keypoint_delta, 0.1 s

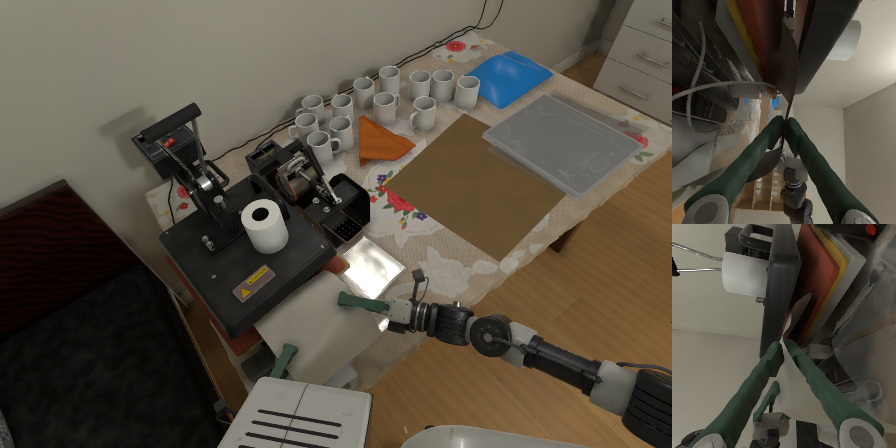R -70 848 404, -94 12 33, 22 94 28, 1. L -196 873 295, 36 3 93, 10 -100 -1, 1. Camera 1779, -9 80 59, 99 11 0

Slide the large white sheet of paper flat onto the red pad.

R501499500501504502499496500 L500499500498504500499495500
